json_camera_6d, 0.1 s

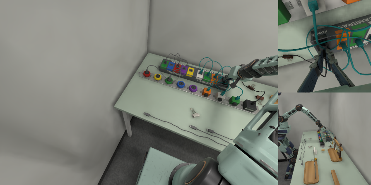R 601 -98 845, 23 4 97, -92 -33 23, 11. Base. Camera 725, 0 -58 -82
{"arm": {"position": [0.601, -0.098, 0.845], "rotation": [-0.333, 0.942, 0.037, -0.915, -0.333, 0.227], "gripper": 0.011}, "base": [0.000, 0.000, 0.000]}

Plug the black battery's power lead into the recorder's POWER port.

{"arm": {"position": [0.600, -0.093, 0.849], "rotation": [-0.335, 0.942, 0.031, -0.915, -0.333, 0.227], "gripper": 0.000}, "base": [0.000, 0.000, 0.000]}
